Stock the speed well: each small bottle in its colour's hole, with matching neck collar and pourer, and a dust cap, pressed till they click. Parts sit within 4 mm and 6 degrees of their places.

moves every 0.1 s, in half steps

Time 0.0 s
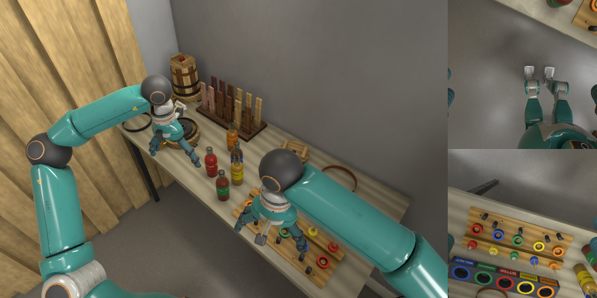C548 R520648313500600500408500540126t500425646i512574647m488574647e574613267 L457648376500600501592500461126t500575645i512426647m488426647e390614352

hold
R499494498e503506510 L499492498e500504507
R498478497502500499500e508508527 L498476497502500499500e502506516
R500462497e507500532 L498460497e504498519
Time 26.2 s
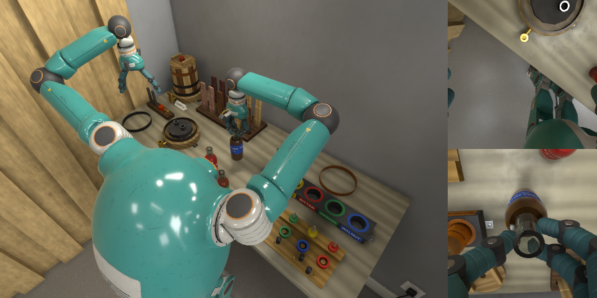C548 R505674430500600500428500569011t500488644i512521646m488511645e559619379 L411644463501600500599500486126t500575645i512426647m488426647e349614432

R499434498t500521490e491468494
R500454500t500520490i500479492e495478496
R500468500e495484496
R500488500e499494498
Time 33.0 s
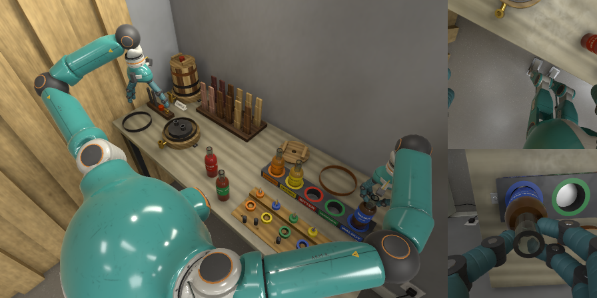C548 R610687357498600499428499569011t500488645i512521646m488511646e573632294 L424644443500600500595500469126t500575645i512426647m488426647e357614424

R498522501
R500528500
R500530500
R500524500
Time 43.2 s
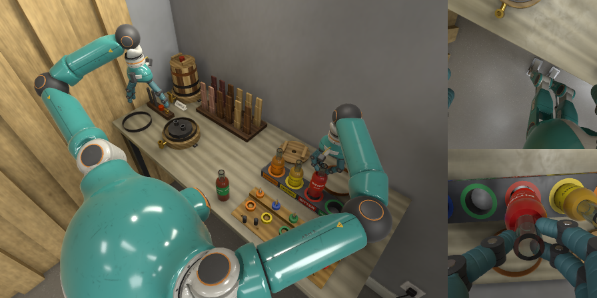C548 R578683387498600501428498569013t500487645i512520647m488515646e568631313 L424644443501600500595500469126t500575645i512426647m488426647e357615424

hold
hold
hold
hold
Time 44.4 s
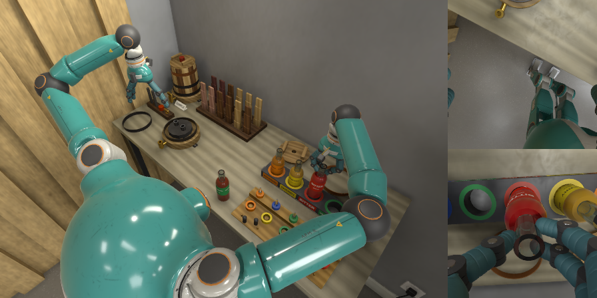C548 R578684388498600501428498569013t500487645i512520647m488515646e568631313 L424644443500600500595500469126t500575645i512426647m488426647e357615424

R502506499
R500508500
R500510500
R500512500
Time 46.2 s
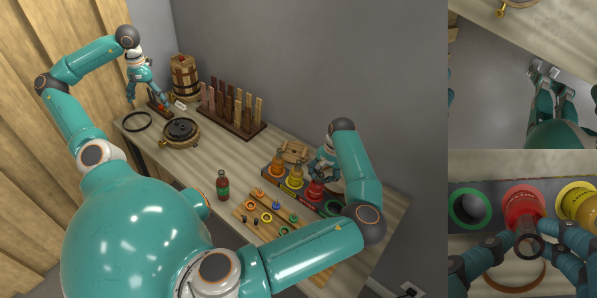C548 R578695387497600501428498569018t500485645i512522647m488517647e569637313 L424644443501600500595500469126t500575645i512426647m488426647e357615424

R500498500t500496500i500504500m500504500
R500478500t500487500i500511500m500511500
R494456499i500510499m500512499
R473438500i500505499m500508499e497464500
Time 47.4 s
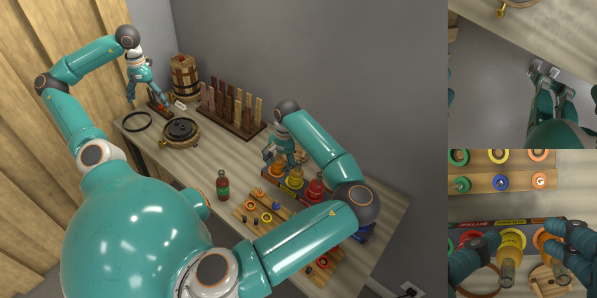C548 R535679390499600500428499569039t500472645i512528647m488528646e565628320 L424644443500600500595500469126t500575645i512426647m488426647e357614424

R390506510500500500500
R389510508
R389510508
R389512508500500500500
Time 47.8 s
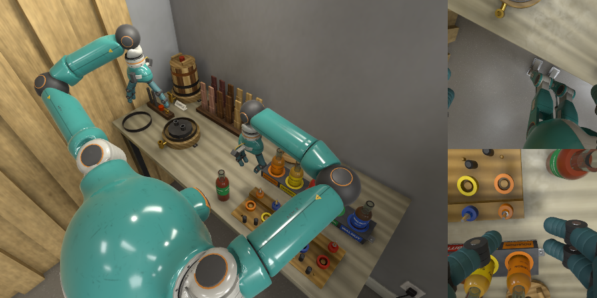C548 R511681392500600500428499569039t500472645i512528647m488528646e558626331 L424644443500600500595500469126t500575645i512426647m488426647e357614424

R392516509
R403520508
R422522506
R448522504e472502529
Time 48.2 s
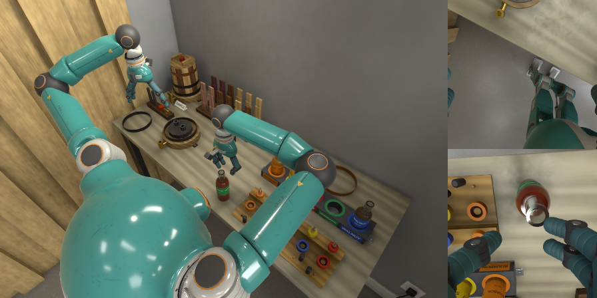C548 R492685393500600500428500569039t500472645i512528647m488528646e549628342 L424644443500600500595500469126t500575645i512426647m488426647e357614424

R470520503
hold
R497504500
hold
hold
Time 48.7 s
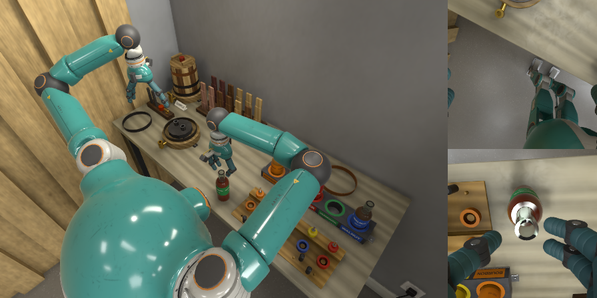C548 R490687393499600500428499569039t500472645i512528647m488528646e547628344 L424644443500600500595500469126t500575645i512426647m488426647e357614424

hold
hold
hold
R503502500
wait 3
R498512501t500505500i500495500m500495500
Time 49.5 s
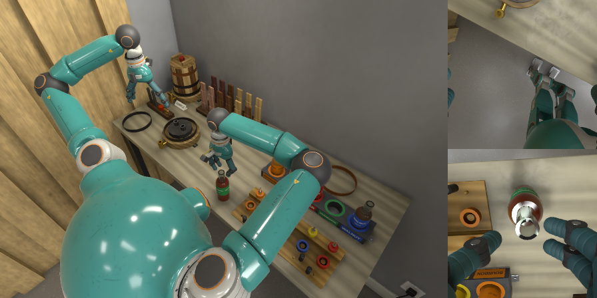C548 R490688394499600500428499569039t500472645i512528647m488527646e547628344 L424644443500600500595500469126t500575645i512426647m488426647e357614424

R497526500
R499534498i500495500
R500532500t500505500i500495500m500495500
R500524500t500504500i500495500m500495500
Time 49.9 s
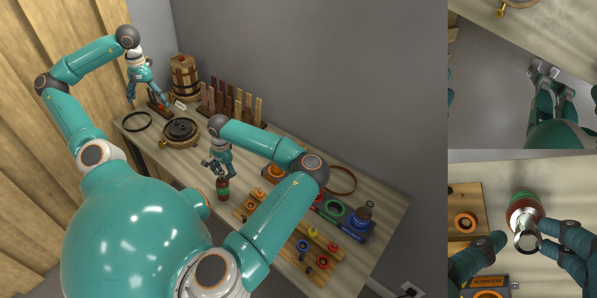C548 R490694393499600500428499569027t500478645i512522647m488522646e547632345 L424644443500600500595500469126t500575645i512426647m488426647e357614424

R500516500t500505500i500495500
R500508500t500504500i500501500m500495500
R500504500499500498500t500504500i500502500m500495500
Rt500504500i500502500
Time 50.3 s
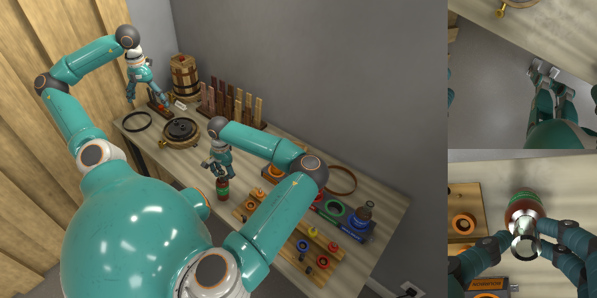C548 R490696393500600500428500569019t500483645i512522647m488517647e547633345 L424644443500600500595500469126t500575645i512426647m488426647e357614424

Rt500504500m500501500
Rt500499500i500499500m500499500
Rt500506498i500494499m500493498
Rt500510496i500490497m500488496
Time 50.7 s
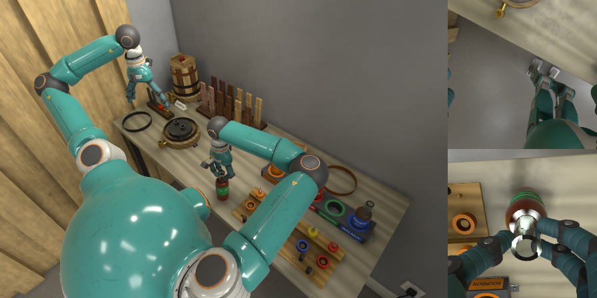C548 R490696393500600500428500569017t500484645i512521647m488516647e547633345 L424644443500600500595500469126t500575645i512426647m488426647e357614424

Ri500491497m500491497
Rt500512495i500491497m500491497
Rt500514493i500490496m500490496
R500496500t500515493i500489496m500489496
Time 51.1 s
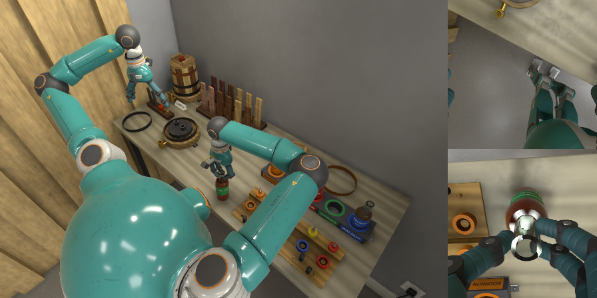C548 R490696393500600500428500569014t500486645i512520646m488515646e547633345 L424644443500600500595500469126t500575645i512426647m488426647e357614424

R500480500i500488496m500488495
R502460499t500516493i500486496m500487495
R508446494t500518492i500485495m500485494
R520440487t500520490i500483494m500484493
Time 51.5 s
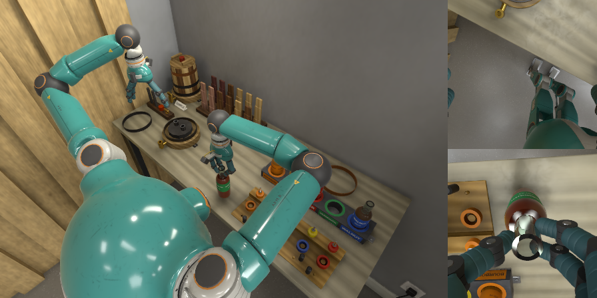C548 R491688393500600500428500569014t500486644i512520646m488515646e547629344 L424644443501600500595500469126t500575645i512426647m488426647e357614424

R548440474t500521490i500482493m500483493
R574444462501500502500t500520490
R588450454e557476422
R592456453e552478419
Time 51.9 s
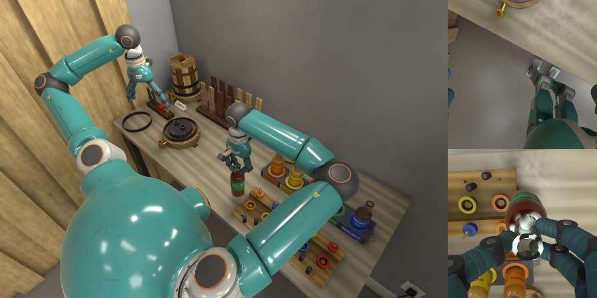C548 R507677385499600501428499569013t500487644i512520646m488514646e557624332 L424644443500600500595500469126t500575645i512426647m488426647e357615424

R594460455e544484419
R595464456e540488417
R596466458e535492416
R599470458500500500500e529496418
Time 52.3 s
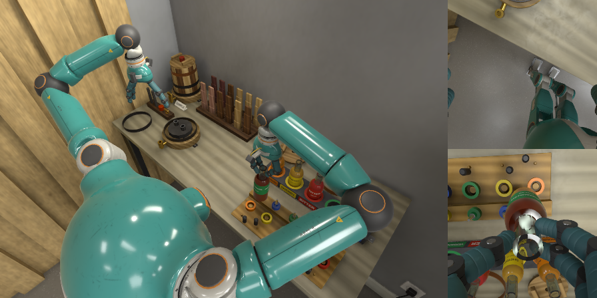C548 R528669375499600501428499569013t500487644i512520646m488514646e566622314 L424644443501600500595499469126t500575645i512426647m488426647e357615424

R600472460e523496420
R601478462e519500428
R603482468500500500500e514500435
R606488471
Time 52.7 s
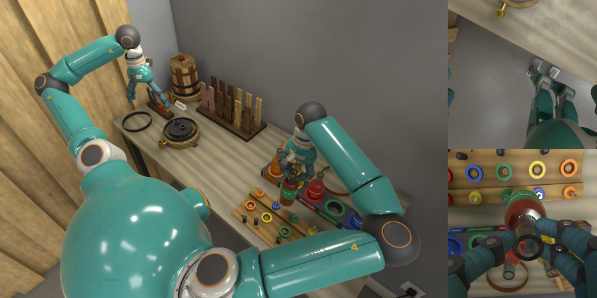C548 R550665368498600501428498569013t500487644i512520646m488514646e570622298 L424644443500600500595500469126t500575645i512426647m488426647e357615424

R606492475
R607500480500500500500
R606510488
R606520498
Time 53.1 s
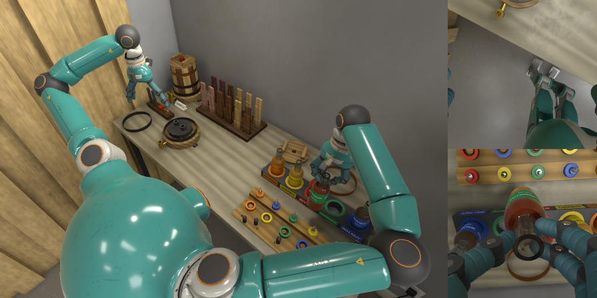C548 R573667364498600501428498569013t500487644i512520646m488514646e572624291 L424644443501600500595500469126t500575645i512426647m488426647e357614424

R600536510502500499500
R591548522e501520524
R572552529
R552548533
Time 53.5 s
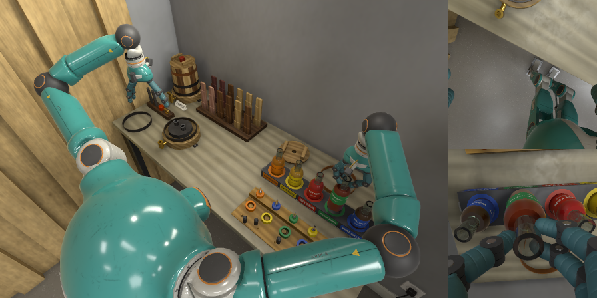C548 R591677369498600502428497569013t500487644i512520646m488514646e572628296 L424644443501600500595500469126t500575645i512426647m488426647e357614424

R530542527
R516526518
R505512506
hold
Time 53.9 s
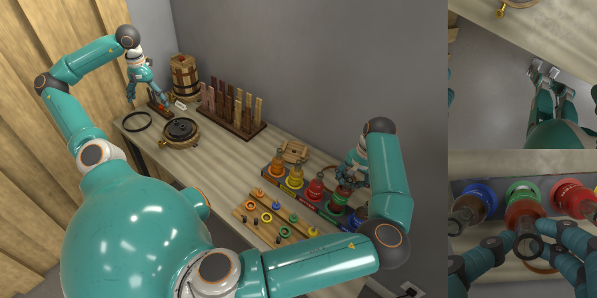C548 R594682372498600502428498569013t500487644i512520646m488514646e572632300 L424644443500600500595500469126t500575645i512426647m488426647e357614424

R498498501
hold
R498498501
R498504501
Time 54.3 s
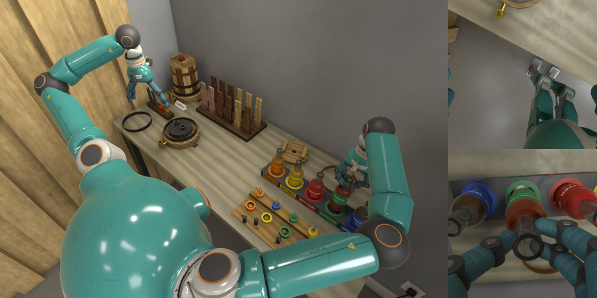C548 R594682372499600502428498569013t500487644i512520646m488514646e572632300 L424644443500600500595500469126t500575645i512426647m488426647e357614424

R501510502
R501512502499500498500
R498510501
R497510500
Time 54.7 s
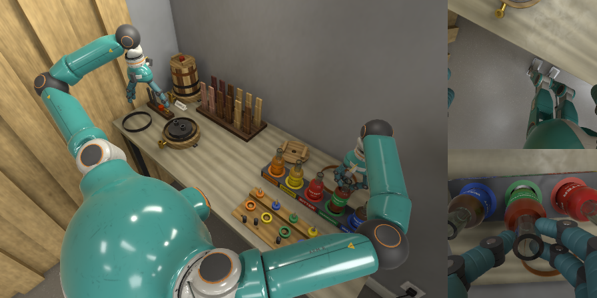C548 R594685372499600501428499569013t500487644i512520646m488514646e572633301 L424644443500600500595500469126t500575645i512426647m488426647e357614424

R499512498
R500520500
R500526500
R500530500
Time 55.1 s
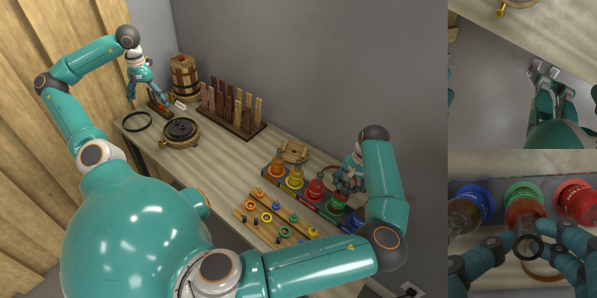C548 R594689372499600501428499569013t500487644i512520646m488514646e572635300 L424644443500600500595500469126t500575645i512426647m488426647e357614424

R500528500
R500522500
R500514500
R500506500
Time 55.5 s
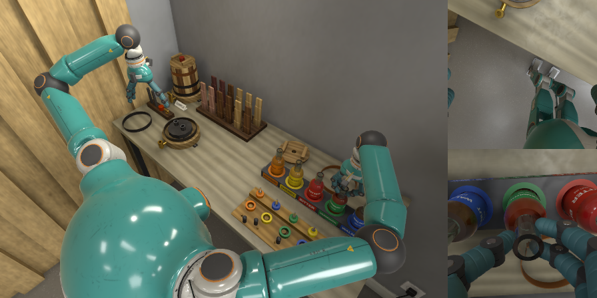C548 R594695372499600501428499569013t500487644i512520646m488514646e572638300 L424644443500600500595500469126t500575645i512426647m488426647e357614424

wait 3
R500500500t500510496i500490497m500491497
R500502500t500499500i500499500m500499500
Rt500498500i500501500m500501500
Rt500498500i500503500m500503500
Rt500497500i500504500m500504500
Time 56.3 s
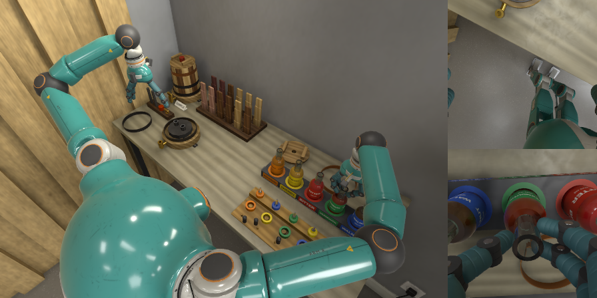C548 R594695372499600501428498569018t500484645i512522647m488517647e572638300 L424644443500600500595500469126t500575645i512426647m488426647e357614424

R499496498t500491500i500508500m500509500
R499478498t500482501i500517500m500519500
R496458498t500482500i500514499m500521499e499474496
R482444483i500508500m500513500
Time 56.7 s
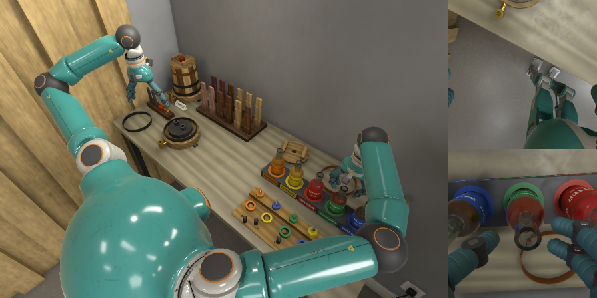C548 R594691372499600501428499569046t500469646i512535647m488532647e572636300 L424644443500600500595500469126t500575645i512426647m488426647e357614424

R465446466t500494500i500501500m500505500
R446476448
R432516436i500499500m500499500
R430544433t500499500
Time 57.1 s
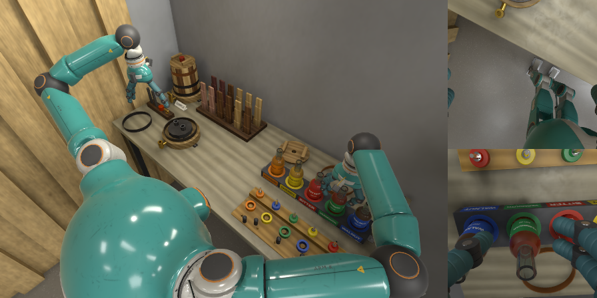C548 R581687360500600501428499569056t500463645i512536647m488537647e573632287 L424644443500600500595500469126t500575645i512426647m488426647e357614424

R432556436498500501500
R436566441e496506441
R441572444
R446578448
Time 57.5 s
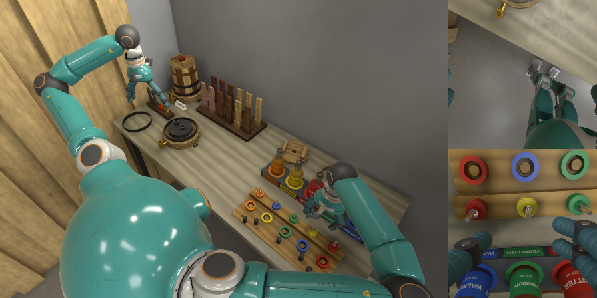C548 R568702347500600501428499569056t500463645i512536647m488536647e572634274 L424644443501600500595500469126t500575645i512426647m488426647e357614424

R450584453497500500500
R460578463
R471568472
R482552483
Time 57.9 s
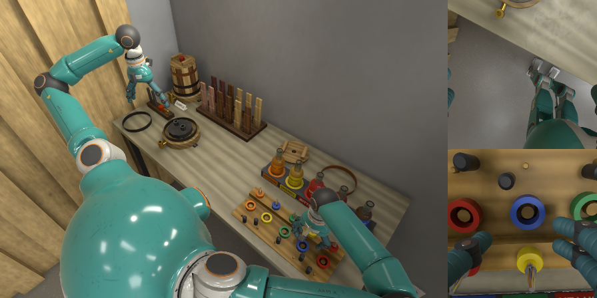C548 R560717340500600500428500569056t500463645i512536647m488536647e572640268 L424644443500600500595500469126t500575645i512426647m488426647e357614424

R491534492
R496516498
R499504498
hold
hold
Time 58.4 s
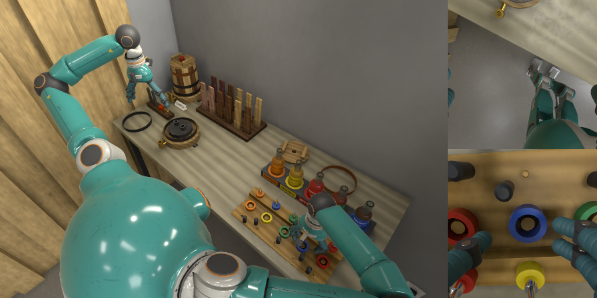C548 R559721339500600500428500569056t500463645i512536647m488536647e572642268 L424644443501600500595500469126t500575645i512426647m488426647e357614424

R498510501t500505500i500495500m500495500
R496520501
R496526501t500505500i500495500m500495500
R498524501t500505500i500495500m500495500
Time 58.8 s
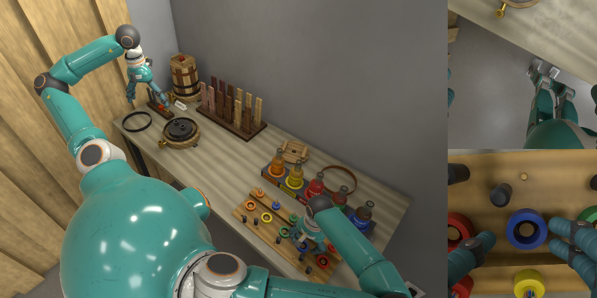C548 R558724339500600500427500569048t500467645i512532647m488532647e572644269 L424644443500600500595500469126t500575645i512426647m488426647e357614424

R500518500t500505500i500495500m500495500
R500510500t500505500i500495500m500495500
R500504500t500505500i500495500m500495500
R500502500t500505500i500495500m500495500
